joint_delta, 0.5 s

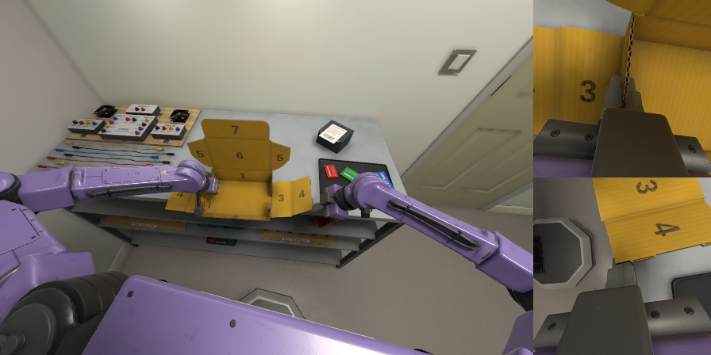R joints 66 54 99 116 -76 -68 -20, 441 -76 900, 6 51 -86, 99 9 12, 0. L joints 109 74 48 126 -105 -68 87, 459 305 869, 38 5 -93, 11 -99 -1, 7. Torso joints 766. Base. Head 13 53. Camera 119 14 1475, 59 13 -80, 22 -98 0

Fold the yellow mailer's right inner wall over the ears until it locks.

R596373486540429465734532 L485495494490479524500499 T499 B500500500 E499499
